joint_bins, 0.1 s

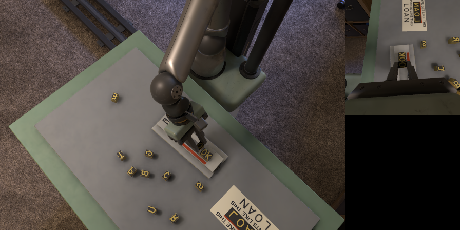R joints -42 -1 -19 110 34 64 -86, 387 267 934, -4 54 -84, 100 8 0, 23. Torso joints 276. Base. Camera 602 386 1747, -25 -27 -93, -73 69 0

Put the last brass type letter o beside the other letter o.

128 129 128 131 129 125 126 0 128 128 128 128
